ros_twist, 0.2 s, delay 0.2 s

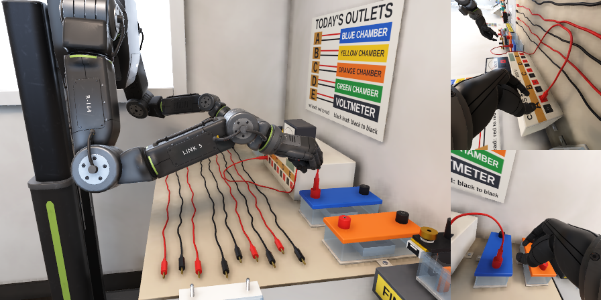R 531 -294 158, 49 25 -84, 84 -40 37, 9, tips 13 24 104, 13 55 105, 6 37 62, -8 34 55, -18 33 50. L 487 150 101, 72 8 -69, -13 99 -3, 9, tips 13 -24 105, 13 -55 106, 6 -36 62, -8 -34 55, -18 -33 50. Base. Camera 234 -935 410, 15 94 -30, 99 -15 0

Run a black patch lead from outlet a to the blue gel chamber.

right_twist: {linear: {x: -0.043, y: -0.060, z: -0.038}, angular: {x: -0.62, y: 0.07, z: -0.04}}
right_gripper: {position: 0.009}
right_thumb: {thumb_x: 0.000, thumb_y: 0.000, thumb_z: 0.000}
right_index: {index_x: 0.000, index_y: 0.000, index_z: 0.000}
right_middle: {middle_x: 0.000, middle_y: 0.000, middle_z: 0.000}
right_ring: {ring_x: 0.000, ring_y: 0.000, ring_z: 0.000}
right_little: {little_x: 0.000, little_y: 0.000, little_z: 0.000}
left_twist: {linear: {x: 0.000, y: 0.103, z: 0.038}, angular: {x: 0.08, y: 0.22, z: 0.65}}
left_gripper: {position: 0.008}
left_thumb: {thumb_x: 0.000, thumb_y: 0.000, thumb_z: 0.000}
left_index: {index_x: 0.000, index_y: 0.000, index_z: 0.000}
left_middle: {middle_x: 0.000, middle_y: 0.000, middle_z: 0.000}
left_ring: {ring_x: 0.000, ring_y: 0.000, ring_z: 0.000}
left_little: {little_x: 0.000, little_y: 0.000, little_z: 0.000}
cmd_vel: {linear: {x: 0.000, y: 0.000}, angular: {z: 0.00}}
